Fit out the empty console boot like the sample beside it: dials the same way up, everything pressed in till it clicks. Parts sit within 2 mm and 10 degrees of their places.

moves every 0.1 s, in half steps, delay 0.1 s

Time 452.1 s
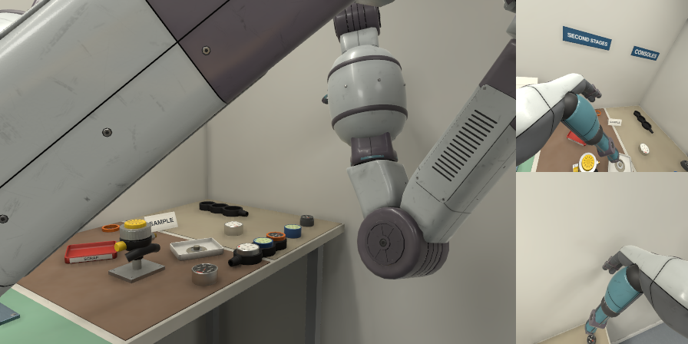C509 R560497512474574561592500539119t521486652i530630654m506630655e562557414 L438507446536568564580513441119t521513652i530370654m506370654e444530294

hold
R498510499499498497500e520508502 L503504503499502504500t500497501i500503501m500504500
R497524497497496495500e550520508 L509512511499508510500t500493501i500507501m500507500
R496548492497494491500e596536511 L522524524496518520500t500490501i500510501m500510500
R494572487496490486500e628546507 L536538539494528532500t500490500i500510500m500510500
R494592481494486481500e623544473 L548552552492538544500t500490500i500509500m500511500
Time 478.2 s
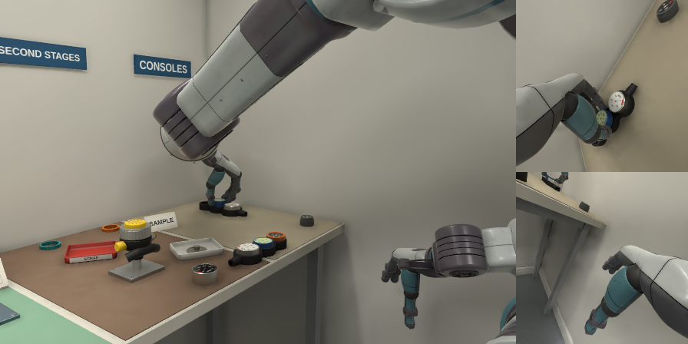C509 R585611474492595529497471596119t521486652i530630654m506630655e700545403 L471573565478594525422499437037t521472653i530415655m505415654e475506428

Lt501485497i500509498
hold
hold
Lt500493499i500505499m500502499
L500498500t500501500i499500500m500501500
Li500499500m500499500
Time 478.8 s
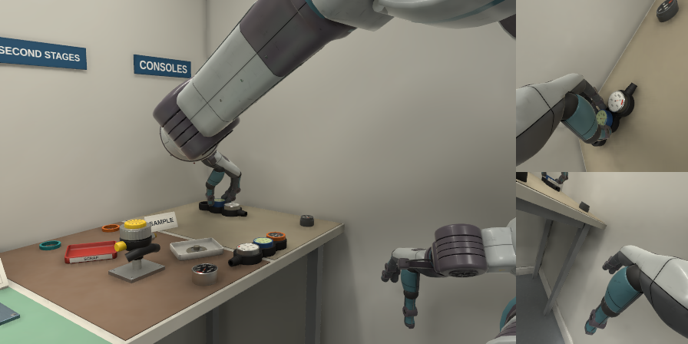C509 R585610474492595529497471596119t521486652i530630654m506630655e700545403 L471573565478594525422499437037t521472653i530415655m505414654e475506428

hold
Lt500500499i500499500m500499500
Lt500501500i500499500m500499500
Lt500505500i500495500m500495500
L501498498i500493500m500494500
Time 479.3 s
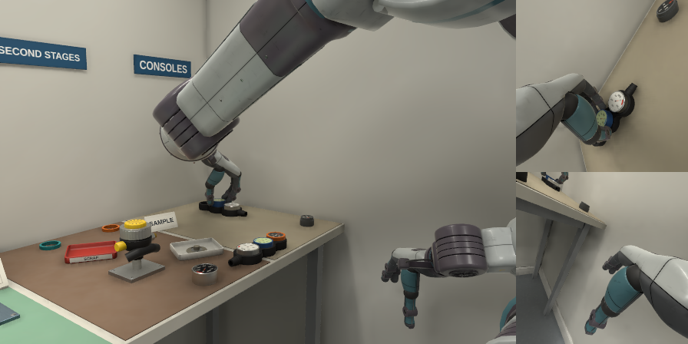C509 R585610474492595529497471596119t521486652i530630654m506630655e700545403 L471573565478594526422499437041t521474653i530412655m505413655e475506428

L501486498t500502500i500495500
L501474498m501498500
L510462495500496500500
L525460487499492497500i500501500e470496475
L554466471499486497500
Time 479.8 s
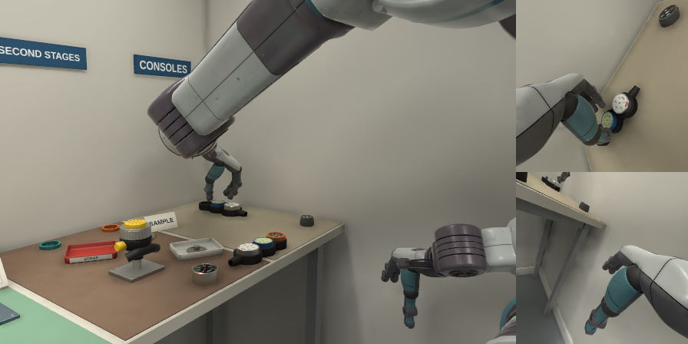C509 R585610474492595529497471596119t521486652i530630654m506630655e700545403 L471568564478594525423499436051t521478653i530406655m506407655e472506426

L580472457501478498500
L595486447501474498500
L600488447501474498500
L602494447501472498500
L602498447499472497500
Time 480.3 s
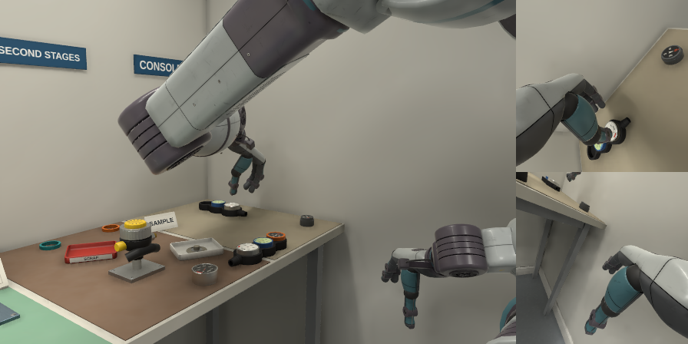C509 R585610474492595529497471596119t521486652i530630654m506630655e700545403 L491561554474594521437500423050t521478653i530407655m506407655e464512414

L600502447499472497500
L600500447498472499500
L600504447498472499500
L599504450500472500500
L589506454500474500500e543536504
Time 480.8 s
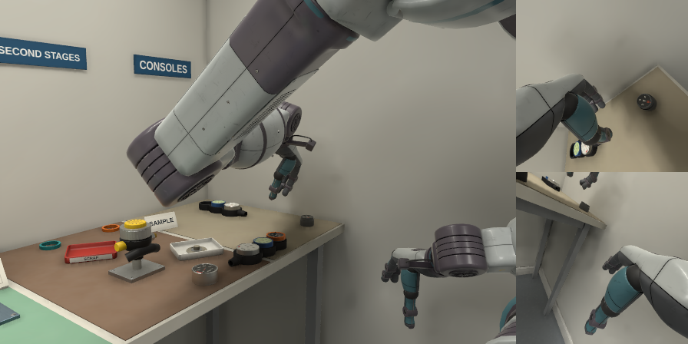C509 R585610474492595529497471596119t521486652i530630654m506630655e700545403 L518561539470595513459500409050t521478653i530407655m506407655e470524409

L576504462498478499500
L553504473498484499500
L533504483500492500500
L513502492500496500500
hold
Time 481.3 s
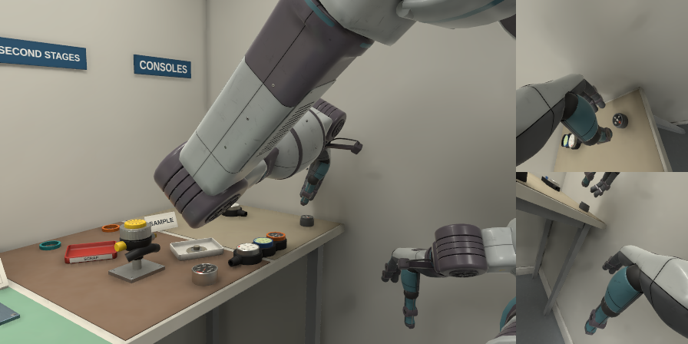C509 R585610474492595529497471596119t521486652i530630654m506630655e700545403 L535563530469595508476501403050t521478653i530407655m506407655e479531409

hold
L500502500
hold
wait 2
L501510503
L503524503497502501500
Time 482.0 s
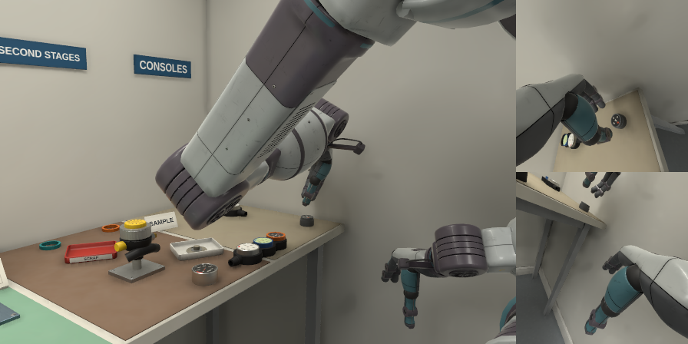C509 R585610474492595529497471596119t521486652i530630654m506630655e700545403 L536563530469595508477501403050t521478653i530407655m506407655e480532410

L503540503
L501546503
L500546500
L500540500
L500530500
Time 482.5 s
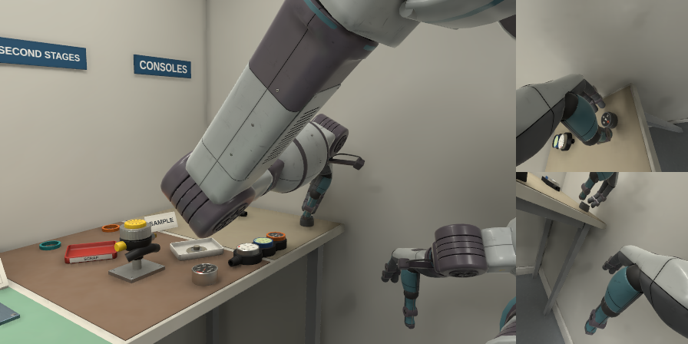C509 R585610474492595529497471596119t521486652i530630654m506630655e700545403 L536573531468595507476499403050t521478653i530407655m506407655e482535408

L500520500
L500510500
hold
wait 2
Lt500496500i500505500m500504500
Lt500493500i500509500m500507500
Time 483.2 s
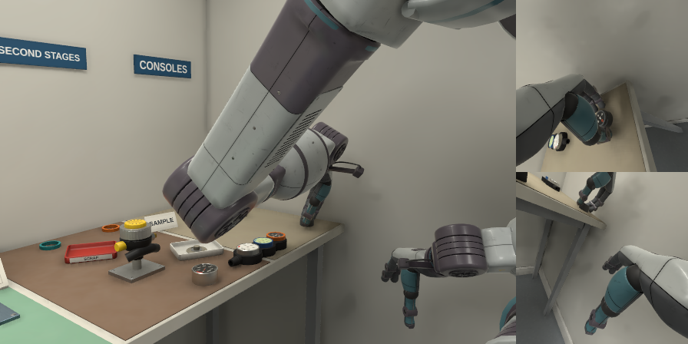C509 R585610474492595529497471596119t521486652i530630654m506630655e700545403 L536577531468595507476499403050t521478653i530407655m506407655e483536407

Lt500490500i500511500m500510500
Lt500489500i500507500m500507500
Lt500501500i500502499m500505500
Lt500498499i500505498m500500499
L500500500t501493498i500509498m500501499
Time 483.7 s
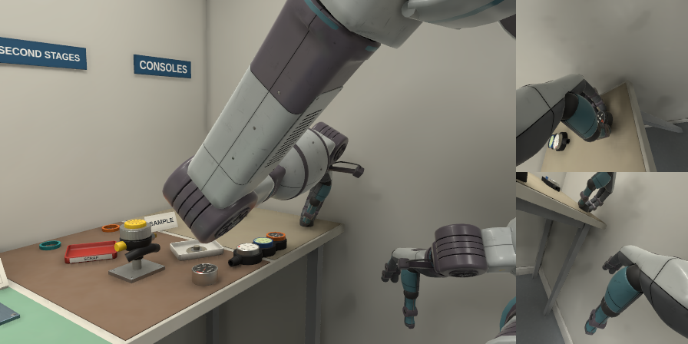C509 R585610474492595529497471596119t521486652i530630654m506630655e700545403 L536577531468595507476499403033t521470654i530416655m506417655e483536407

Lt502486497i500510498m500503499
Lt502485497i499511498
Lt502485497m500503499
Li499512497m500503499
hold
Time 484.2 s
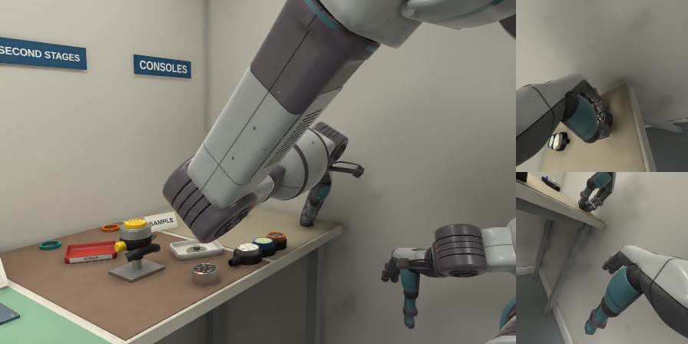C509 R585610474492595529497471596119t521486652i530630654m506630655e700545403 L536577530468595507476499403031t521470653i530418655m506419654e483536407

hold
L500490500e492492504
L498480499500504500500
L489478501500516500500
L481482500500528500500
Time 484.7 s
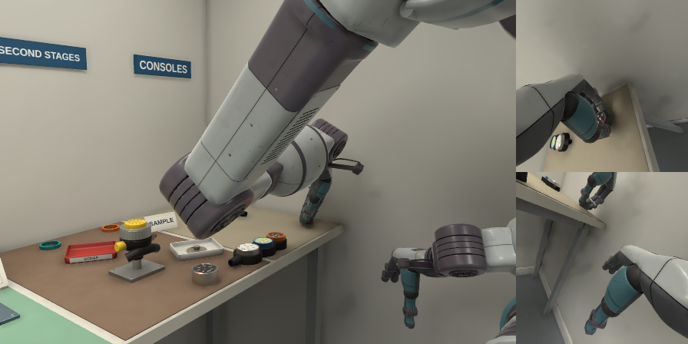C509 R585610474492595529497471596119t521486652i530630654m506630655e700545403 L536575531468595508473499404031t521470653i530418655m506419654e482535407

L473486498500540500500
L467488498501546498500
L465490499501550498500
L465494499501552498500
L466496499501550498500
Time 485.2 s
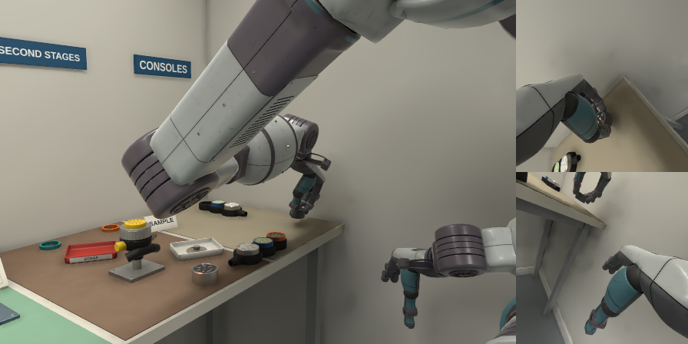C509 R585610474492595529497471596119t521486652i530630654m506630655e700545403 L529571530473594520438499421031t521470653i530418655m506419654e469526404

L465496499498550499500
L464496501498550499500
L464498501499550497500
L464500501499550497500
L463500503500550500500
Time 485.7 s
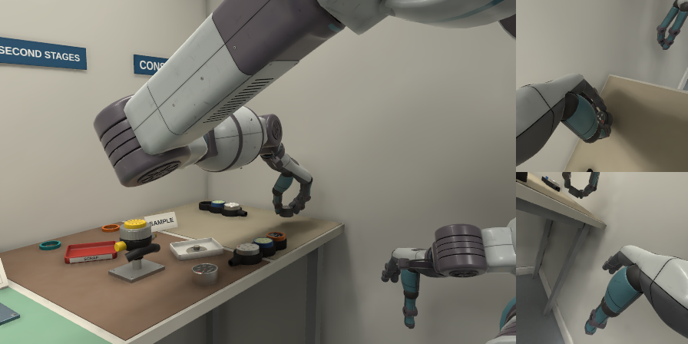C509 R585610474492595529497471596119t521486652i530630654m506630655e700545403 L521571530485594529410499457031t521470653i530418655m506419654e458514404

L465500503500550500500
L466502501500550500500
L466502501498550499500
L468502502498550499500
L467504504500550500500
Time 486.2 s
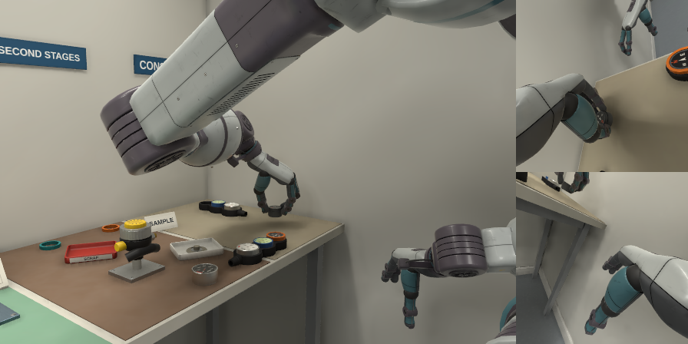C509 R585610474492595529497471596119t521486652i530630654m506630655e700545403 L512571531501594533400500502031t521470653i530418655m506419654e459511409

L467506504500550500500e526474549
L470506503499546502500
L472506501499540502500
L478512501497534501500
L483512501497526501500
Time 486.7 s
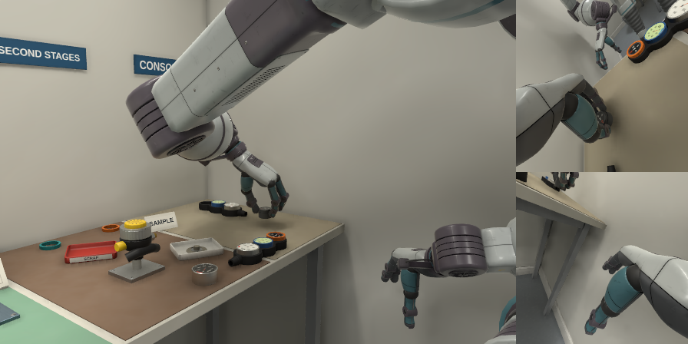C509 R585610474492595529497471596119t521486652i530630654m506630655e700545403 L505572531515594531409500542031t521470653i530418655m506419654e466506420

L489514501499516502500
L491518501499510502500
L498518499
L500512500
L500508500
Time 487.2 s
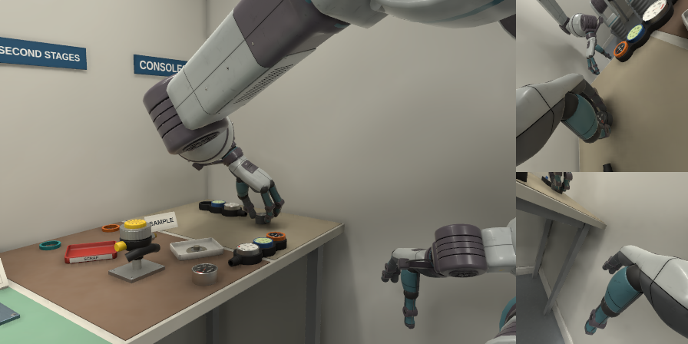C509 R585610474492595529497471596119t521486652i530630654m506630655e700545403 L503576531518594528415500553031t521470653i530418655m506419654e471504426

hold
hold
L500500500t501489498i500509498m500502499
Lt500496500i500503500m500501500
Lt500501500i500499500m500499500
hold
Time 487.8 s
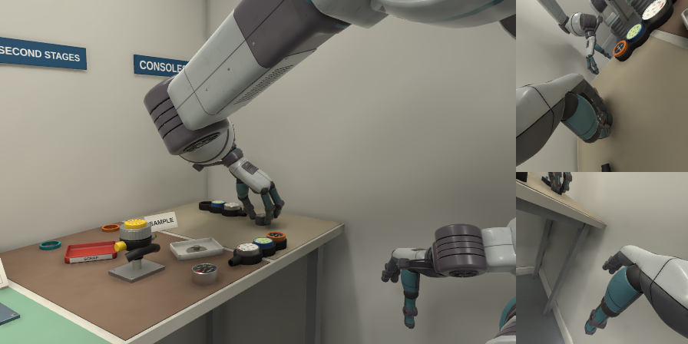C509 R585610474492595529497471596119t521486652i530630654m506630655e700545403 L503577531518594528415500553032t521470653i530417655m506419654e471505426

Lt500501500i500499500m500499500
Li500499500m500499500
Lt500503500i500497500m500497500
L500496500t501506500i500491499m500492500
L500486500500498500500m500491500
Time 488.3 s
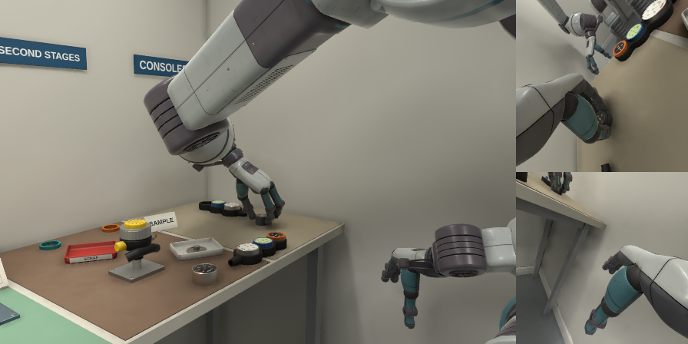C509 R585610474492595529497471596119t521486652i530630654m506630655e700545403 L503577531518594528415500553038t521473653i530414655m506415654e471505426

L500476500500494500500
L500472500500480500500t500500499i500499500
L503474499500464500500t500499500e457504458
L504480499500448500500e449510443
L504484499500438500500
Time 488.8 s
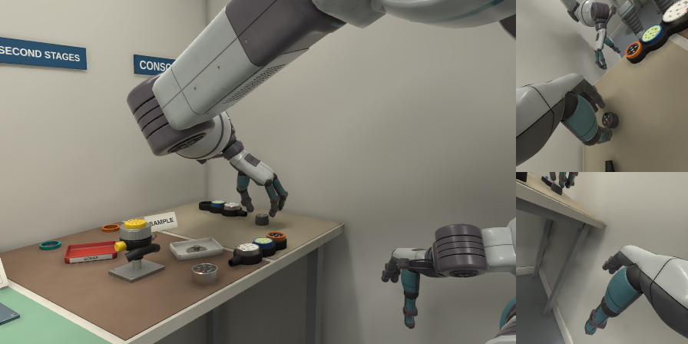C509 R585611474492595529497471596119t521486652i530630654m506630655e700545403 L503571531511595531406499535049t522477653i530407655m506407654e466505421

L505488497501436498500
L507492498501436498500
L506494500503434499500
L508496503503434499500e469502454
L506498500501434498500
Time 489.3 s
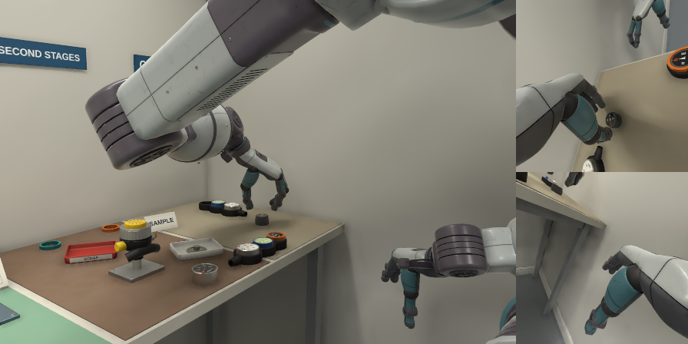C509 R585610474492595529497471596119t521486652i530630654m506630655e700545403 L503568531491595531403499476049t522476653i530407655m506407654e455508406

L506498502501434498500
L508500503503434499500
L508502503502436501500
L507502504502436501500
L505502504502434501500
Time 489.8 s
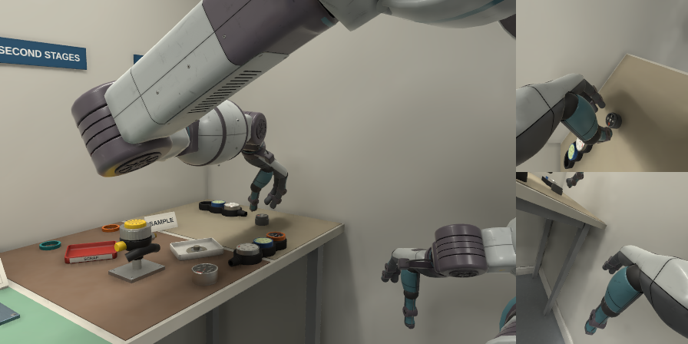C509 R585610474492595529497471596119t521486652i530630654m506630655e700545403 L504568532475595521434499425049t522476653i530407655m506407654e452510400

L503502503502436501500
L503502505499442502500
L503502505499452502500
L503504505501462503500
L501502503501474503500
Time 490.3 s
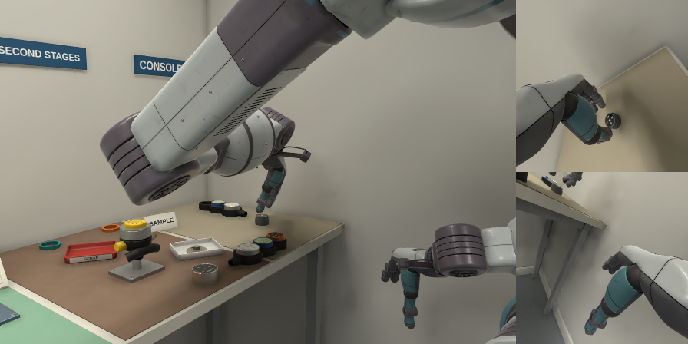C509 R585610474492595529497471596119t521486652i530630654m506630655e700545403 L505568532469595506479500402049t522476653i530407655m506407654e462520402

L502502501499484502500
hold
hold
hold
L500500500
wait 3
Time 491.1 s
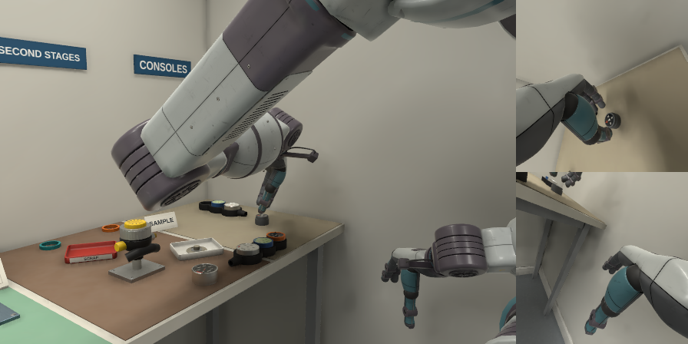C509 R585610474492595529497471596119t521486652i530630654m506630655e700545403 L505569532468595503489500401049t522476653i530407655m506407654e465523404

L500494500
L499492502
L499506502
L500526500
L501536498
L500534500502500501500
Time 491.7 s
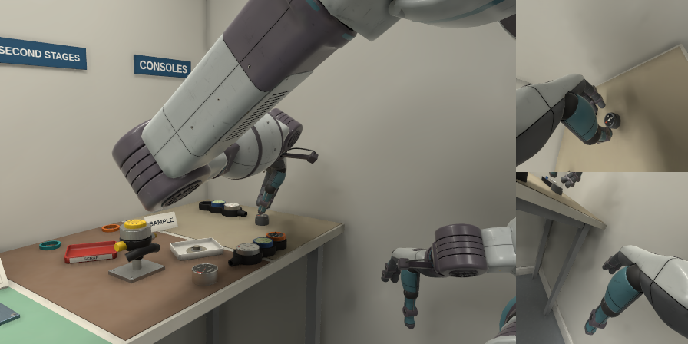C509 R585610474492595529497471596119t521486652i530630654m506630655e700545403 L505570532468595503489499401049t522476653i530407655m506407654e466524403

L500528500
L500520500e501502498
L500508500
hold
hold
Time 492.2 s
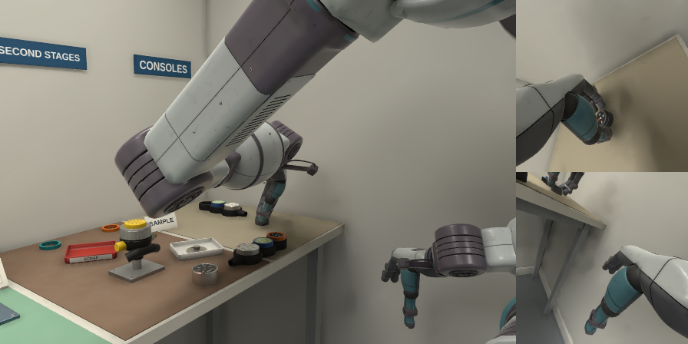C509 R585610474492595529497471596119t521486652i530630654m506630655e700545403 L505577532467594504489500401049t522476653i530407655m506407654e467525402

hold
Lt500498500i500502500m500501500
Lt500494500i500505500m500505500
Lt500491500i500508500m500508500
Lt500490500i500510500m500510500
Lt500496500i500505500m500504500
Lt500502500i500500499m500504501
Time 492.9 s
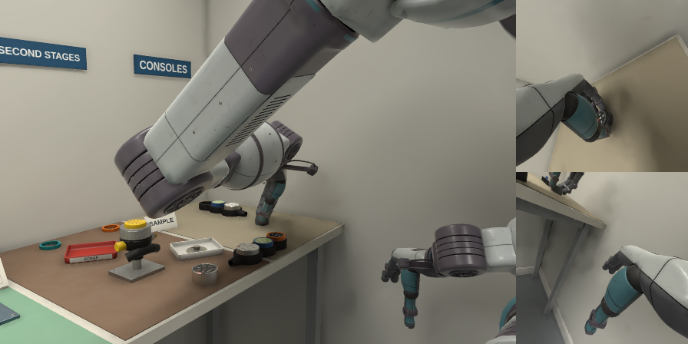C509 R585610474492595529497471596119t521486652i530630654m506630655e700545403 L505577532467594504489500401033t522469654i530415655m506415654e467525402

Lt500496499i500504499m500501500
Lt501490498i500507499m500502499
Lt501484496i500510498m500503498
Lt501484496
Li499511498m500504499
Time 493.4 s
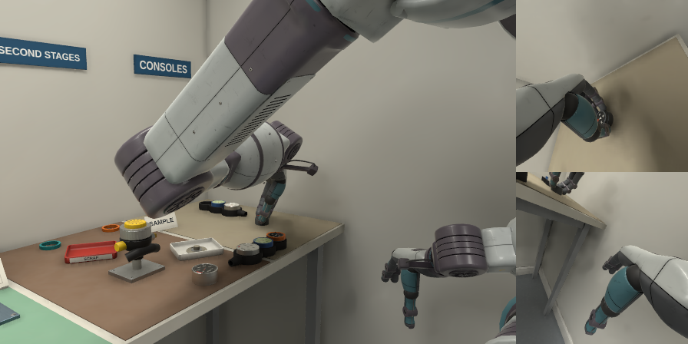C509 R585610474492595529497471596119t521486652i530630654m506630655e700545403 L505577532467594504489500401031t521468653i530416655m506418654e467525402

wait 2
Lt502486497
hold
L499500502
L497490501
L494474504
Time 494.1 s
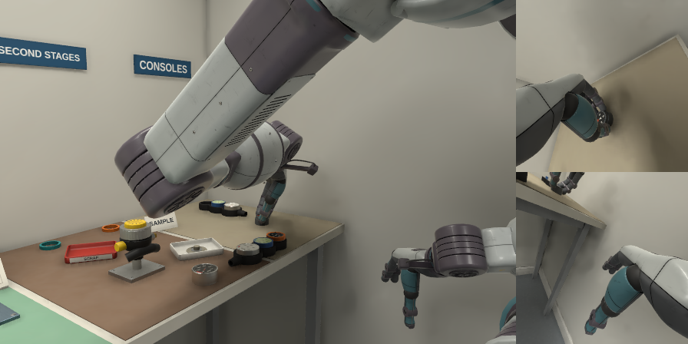C509 R585610474492595529497471596119t521486652i530630654m506630655e700545403 L505576532467594504489500401029t521467653i530417655m505418654e467525403

L481454519500506500500
L463442534500512500500
L446446549500516500500
L434460560500520500500
L425472568500524500500
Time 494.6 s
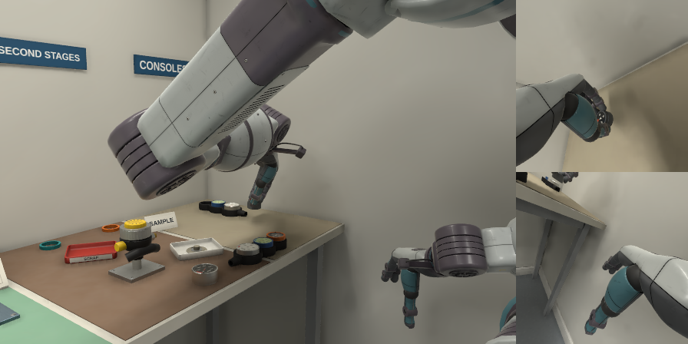C509 R585610474492595529497471595119t521486652i530630654m506630655e700545403 L497565539467594506481500402029t521467653i530417655m505418654e463518406

L422478571500524500500e490446537
L424488572500524500500e499448542
L423494574502524501500
L421502573502524501500
L424506570502524501500
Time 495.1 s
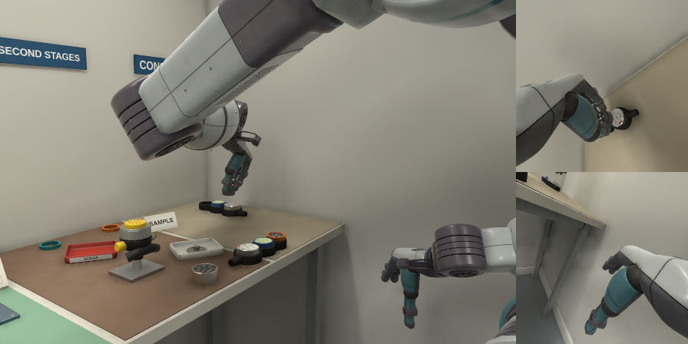C509 R585610474492595529497471596119t521486652i530630654m506630655e700545403 L477560558469594512460499408029t521467653i530417655m505418654e462505417

L431512562502522501500
L445518551502518501500
L464518532501510503500
L482518515501504503500
L494512506
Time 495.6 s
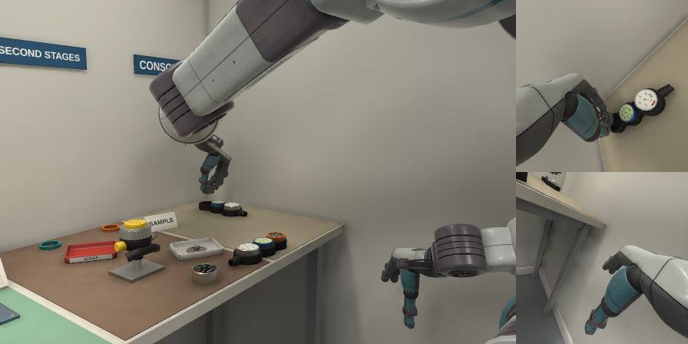C509 R585610474492595529497471596119t521486652i530630654m506630655e700545403 L461563572472594518445500417029t521467653i530417655m505418654e474497432

hold
L500500500500502500500
hold
L502502501500500500500
hold
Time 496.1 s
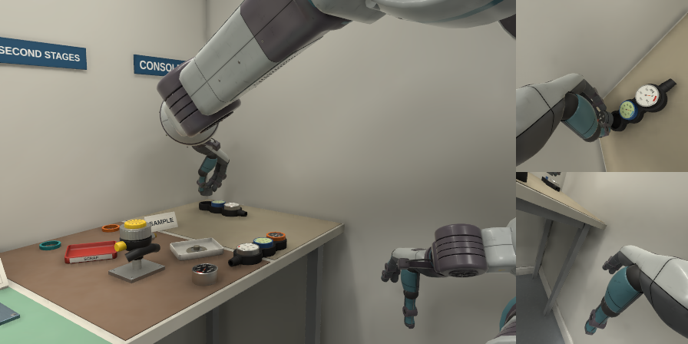C509 R585610474492595529497471596119t521486652i530630654m506630655e700545403 L460565573472594519444500417029t521467653i530417655m505418654e476497434

hold
hold
L501506498498500499500
L501512498496498499500
L503522499494498498500
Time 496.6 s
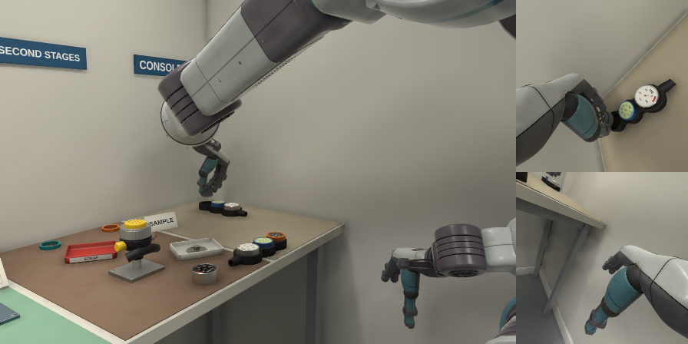C509 R585610474492595529497471596119t521486652i530630654m506630655e700545403 L461566573472594518444499417029t521467653i530417655m505418654e476497434

L503526499
L502522501498500499500
L500516500
L497510501
L497512501
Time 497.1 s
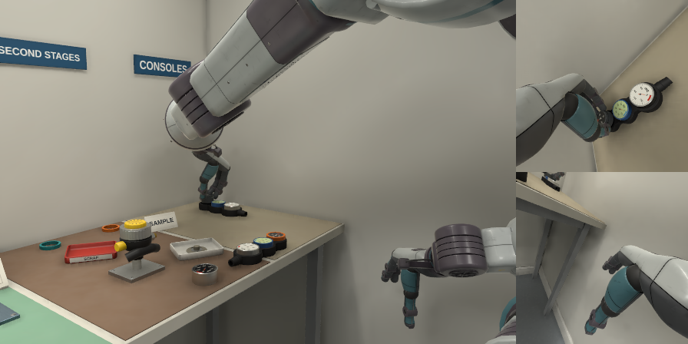C509 R585610474492595529497471596119t521486652i530630654m506630655e700545403 L461571573473595516445498417029t521467653i530417655m505418654e480497437

L499510504
L499506504e507488511
L501504504e502488507
L501502503e499492504
hold
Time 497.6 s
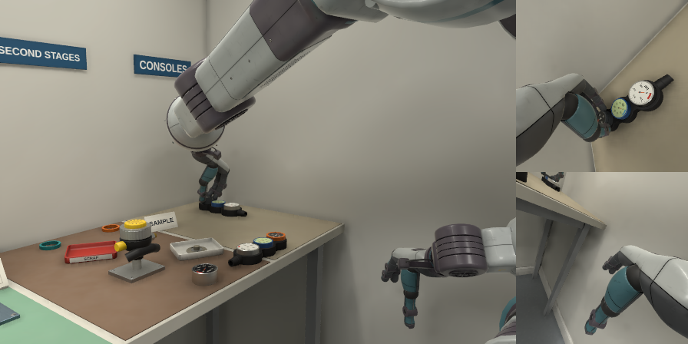C509 R585610474492595529497471596119t521486652i530630654m506630655e700545403 L461573574473595516445498417029t521467653i530417655m505419654e482496439

L499500497
hold
hold
hold
Lt501493498i500505498m500502499
L501498498t501500500i500501500m500501500
